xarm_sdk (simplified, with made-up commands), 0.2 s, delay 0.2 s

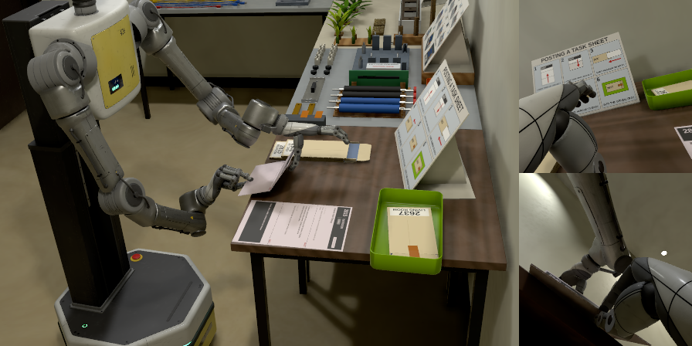R 480 41 9, 100 -6 1, -1 0 100, 0, tips 17 42 134, 18 54 134, 7 48 68, -11 46 60. L 700 76 82, 45 -19 -87, -84 -41 -35, 104, tips 6 40 114, 25 -143 112, 6 -143 112, -12 -143 108. Base. Camera 1086 -1551 1000, -29 82 -49, 95 30 -7
right.set_servo_cartesian([479.5, 41.5, 8.7, 89.4, 0.1, 86.8])
right.set_gripper_position(0)
right.move_thumb(17.2, 42.2, 134.2)
right.move_index(18.3, 54.1, 133.8)
right.move_middle(7.3, 48.3, 67.9)
right.move_ring(-11.0, 46.4, 59.8)
left.set_servo_cartesian([700.1, 75.5, 82.4, -158.3, -20.0, -71.9])
left.set_gripper_position(850)
left.move_thumb(5.7, 39.6, 114.3)
left.move_index(24.9, -142.6, 111.6)
left.move_middle(6.1, -143.0, 111.9)
left.move_ring(-11.9, -143.0, 108.4)
base.move(0.0, 0.0, 0.0)

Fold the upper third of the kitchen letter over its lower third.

right.set_servo_cartesian([480.5, 41.1, 6.7, 89.9, 0.1, 86.8])
right.move_thumb(21.2, 77.2, 117.2)
right.move_index(24.8, 25.8, 117.1)
right.move_middle(7.2, 47.8, 68.3)
right.move_ring(-11.0, 46.3, 60.1)
left.set_servo_cartesian([646.6, 72.6, 86.4, -158.0, -19.8, -72.1])
left.move_thumb(4.7, 48.4, 105.4)
left.move_index(24.8, -142.5, 111.2)
left.move_middle(5.8, -142.4, 112.5)
left.move_ring(-11.8, -143.1, 108.4)
base.move(0.1, 0.1, 0.0)
